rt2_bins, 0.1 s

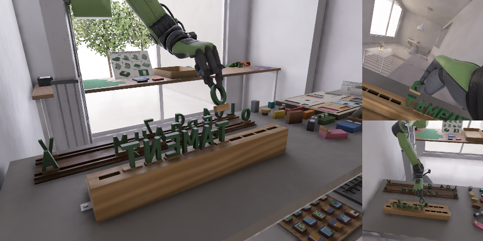R 306 -758 227, 27 -35 -90, 12 -91 40, 2, tips 15 34 124, 16 58 125, 6 44 72, -10 40 64. Base. Camera 49 -1249 321, 30 90 -32, 94 -33 -3

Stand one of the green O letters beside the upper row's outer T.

0 126 122 127 135 128 132 255 128 128 128 128 128 128 128 128 128 128 128 128 128 128 128
